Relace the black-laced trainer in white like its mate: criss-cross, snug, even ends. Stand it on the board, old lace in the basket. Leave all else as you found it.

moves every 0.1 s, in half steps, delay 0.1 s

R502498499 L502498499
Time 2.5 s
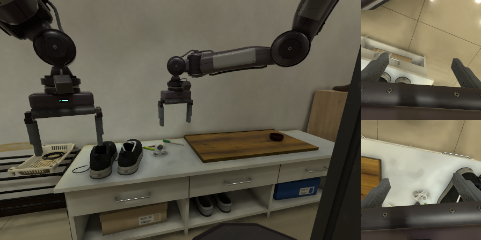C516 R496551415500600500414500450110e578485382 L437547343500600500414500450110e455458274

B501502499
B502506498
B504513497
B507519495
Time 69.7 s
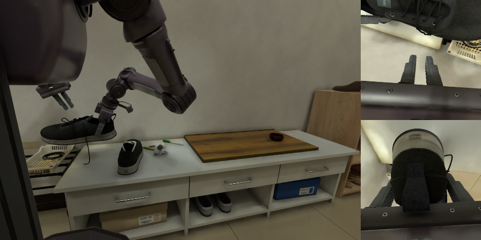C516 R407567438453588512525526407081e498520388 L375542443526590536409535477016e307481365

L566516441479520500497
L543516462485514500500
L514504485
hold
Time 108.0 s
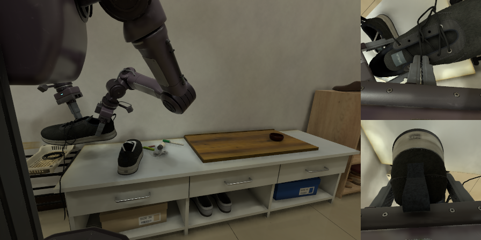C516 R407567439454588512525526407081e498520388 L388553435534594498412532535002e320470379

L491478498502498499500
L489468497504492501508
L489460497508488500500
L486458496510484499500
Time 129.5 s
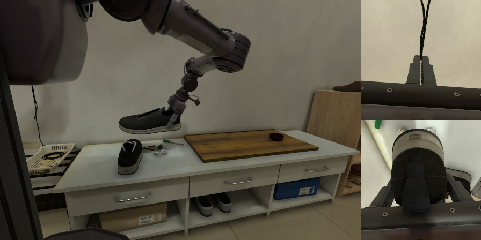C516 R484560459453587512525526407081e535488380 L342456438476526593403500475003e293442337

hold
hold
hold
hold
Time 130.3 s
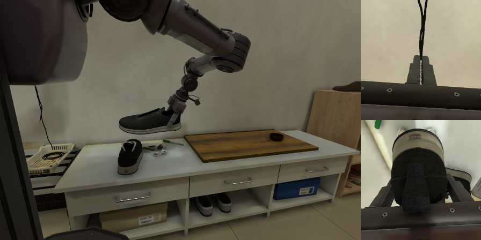C516 R484560459453587512525526407081e535488380 L342456438476526593403500475003e293442337

hold
hold
hold
hold
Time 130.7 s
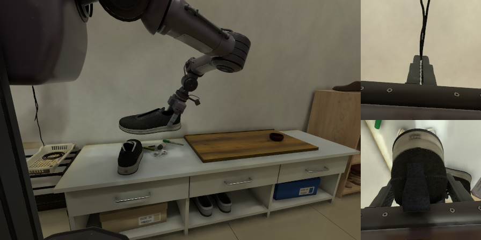C516 R484560459453587512525526407081e535488380 L342456438476526593403500475003e293442337

hold
hold
hold
L498538499493500498500
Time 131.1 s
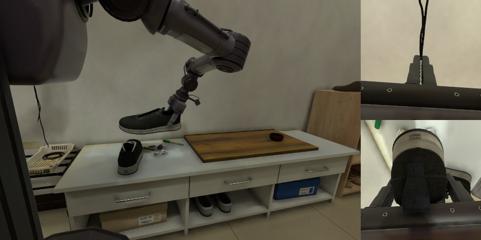C516 R484560459453587512525526407081e535488380 L342456438476526593403500475003e293442337

L498578499487500498500
L499592496484500496500
L499592496484500494500e498518509
L498590501484500496500
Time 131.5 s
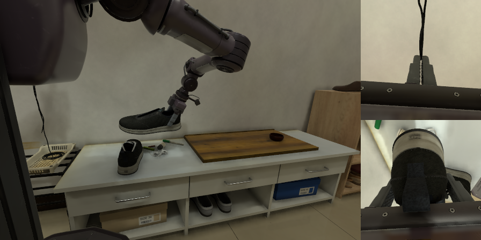C516 R484560459453587512525526407081e534488380 L342475438477538590403500475003e293446339

L497588505484500496500
L497588511486500496500
L494586516486500496500
L495584518486500496500e502524514
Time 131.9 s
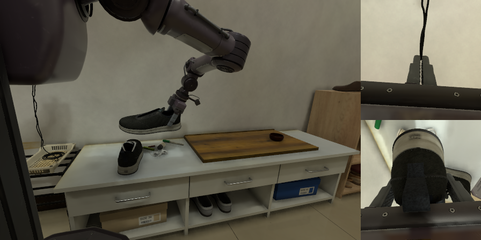C516 R484560459453587512525526407081e535488380 L341495441478548585403500475003e292453342

L495584520489500497500e503522518
L496584514489500497500e504524513
L496584501488500495500e501522510
L502580485489502497500
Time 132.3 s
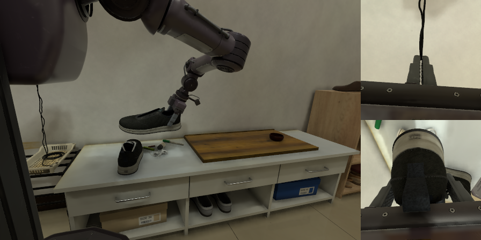C516 R484560459453587512525526407081e535488380 L340514444479557580403500474003e293458345

L506578469489502497500
L508576458489500497500
L509576454489500497500
L510578455489500497500e500518500
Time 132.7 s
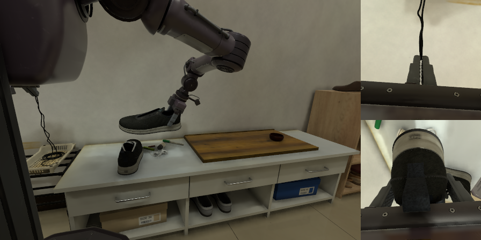C516 R484560459453587512525526407081e535488379 L342532436480564574403499475003e292463344

L508578456488500495500e500514500
L506576465488500495500
L505578476489500497500
L499576498491500498500
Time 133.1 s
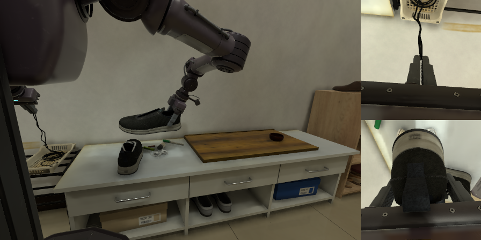C516 R484560459453587512525526407081e535488380 L344549429482571568403500475003e293468345

L493576519493500498500e516522533
L491574534495500497500e521520542
L490574538495500497500e526524545
L490574538495502497500e529530542
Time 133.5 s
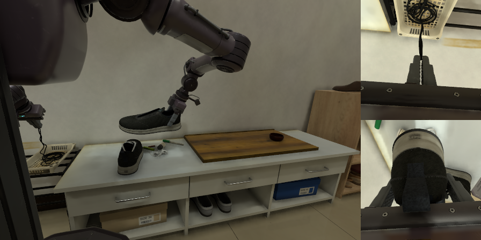C516 R484560459453587512525526407081e535488380 L342567436483574565403500474003e297473353

L492572536496502499500e531532541
L494568523496500499500e529532535
L496560509495500497500e524530524
L500552494e520526517
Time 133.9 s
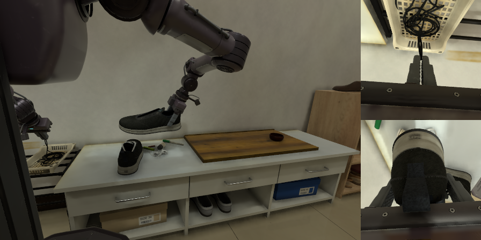C516 R484560459453587512525526407081e535488379 L341582441484577562403500475003e303480360

L501548483498500499500
L504548478496500499500
L505544480496500499522
L502528487
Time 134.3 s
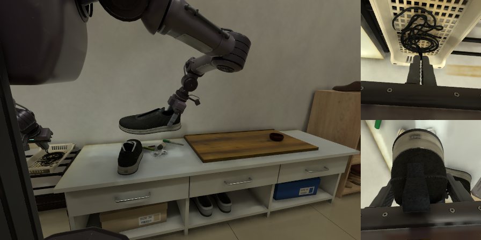C516 R484560459453587512525526407081e535488379 L342593438484579559403500475003e305485361

hold
hold
hold
hold
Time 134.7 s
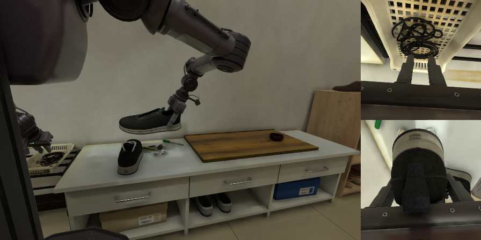C516 R484560459453587512525526407081e535488379 L342594437484579559403500475025e306486361

L499498498
hold
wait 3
L498498499
hold
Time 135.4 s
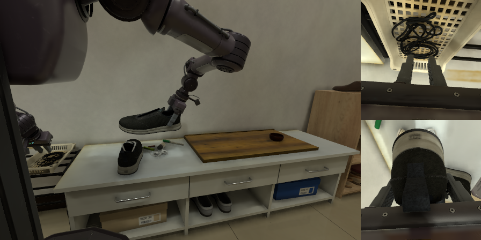C516 R484560459453587512525526407081e535488379 L342594437484579559403500475025e305485361

hold
hold
L499460498491500496500e489476497
L498420494479500494500e479454492
L495410489475500493500e481452491
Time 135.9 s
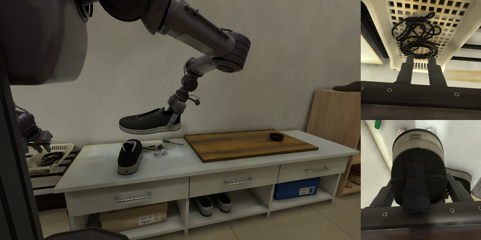C516 R484560459453587512525526407081e535488379 L342588437486582555403500475025e303480360

R494494495 L487420479473500493500e482458489
R466494489496500501500 L473432464476500495500e482462480
R434494482494500500500 L459446452477500494496e474460468
R420494477491500498500e478516525 L447460440479500494500
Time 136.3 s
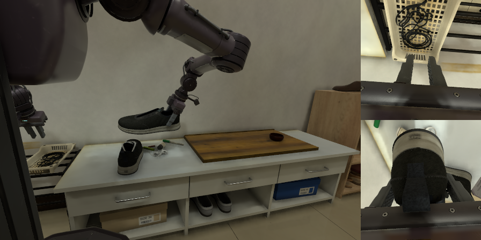C516 R479560457453588510525524406081e533490381 L338572431490591539403500475025e298471354

R420492477491500498500e478506531 L440468430479500494494
R420492477490500501500e477504534 L437472427478500496500
R422494477490500501500e471512536 L435472427478498496500
R422494477491500498500e465516537 L437472427480500495497
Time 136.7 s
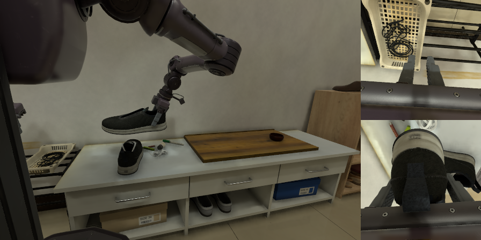C516 R461559453455589504525517405081e528491387 L324565417494597524403500475019e291466341

R420492477491500498500e466508539 L440474432482500495500
R422492477492500500500e464500542 L464484456487500498500
R423494479490500501500e462496542
R423496479490500501500e459494543
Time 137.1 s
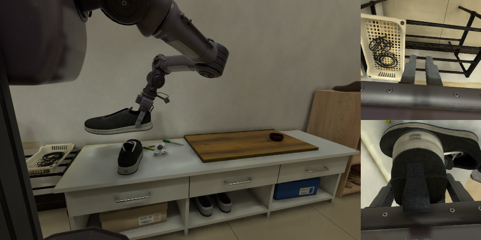C516 R444559448458591498525510404081e521492396 L314561405497599513403500475016e289464333

R423494479492500500500e455492545 L500500500
R422492477492500500500e453486545
R429492479492500500500e451494539
R457494488494500502500e465504523
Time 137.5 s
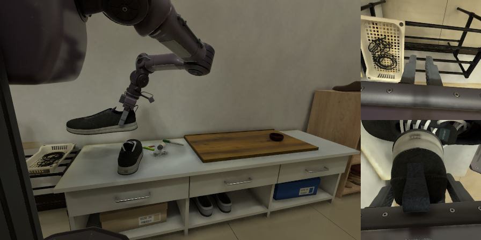C516 R426558444459591492525502403081e511490405 L314561405496599513403500475016e289464334

Re486502508
R502496499
hold
hold
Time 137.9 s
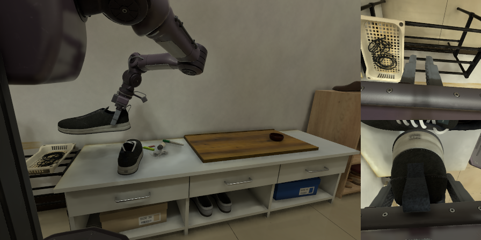C516 R423558443459591490525501403081e510490405 L314561405496599513403500475016e289464334

hold
hold
R502498499
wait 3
B500498500
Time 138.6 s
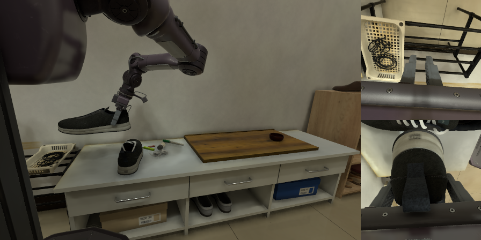C516 R423559443459591490525501403081e510490405 L314561405496599513403500475016e289464334

B500494500
B500487500
R504496499 B501480500
B501474500
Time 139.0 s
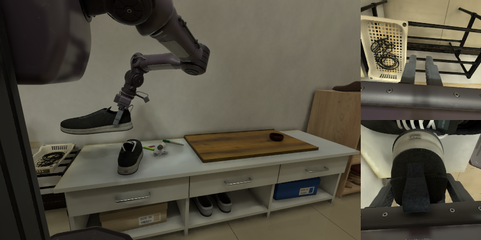C516 R428558444459591490525501403081e515490407 L319561407497599513403500475016e294464335

L504496501500500500500 B501468499
B501462499
B502457500
L501498498 B502452500
